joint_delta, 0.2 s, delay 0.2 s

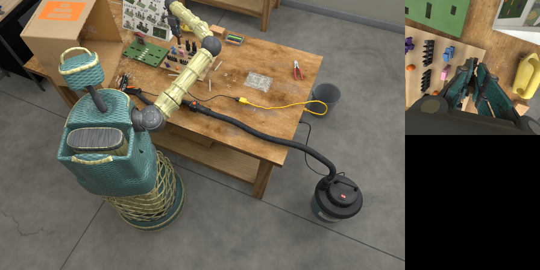R joints 111 42 70 81 -74 -87 -29, 866 -286 1026, 0 0 -100, 91 -41 0, 11. Torso joints 588. Base. Camera -813 -590 2486, 50 6 -86, 2 -100 -6

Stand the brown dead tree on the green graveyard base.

R536485517475523449495496 B500500500
